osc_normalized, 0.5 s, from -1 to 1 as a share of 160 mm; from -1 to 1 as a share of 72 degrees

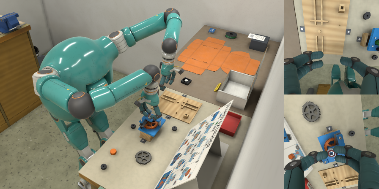R 472 -9 980, 0 0 -100, -99 15 0, 13, tips 0 -17 130, 12 12 131, -12 14 131. L 414 218 986, 0 0 -100, 11 -99 0, 36, tips 0 27 129, 12 -25 131, -12 -26 130. Base. Camera 937 -683 1783, -46 62 -64, 80 61 1

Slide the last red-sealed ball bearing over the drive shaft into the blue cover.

[-0.033, 0.067, -0.028, 0.000, 0.000, 0.000, 1.00, 0.000, 0.000, 0.000, 0.000, 0.000, 0.000, 0.000, 0.000, 0.000, 0.000, 0.000, 0.000, 0.000, 0.000, 0.000, 0.43, 0.000, 0.000, 0.000, 0.000, 0.000, 0.000, 0.000, 0.000, 0.000, 0.000, 0.000, 0.000]
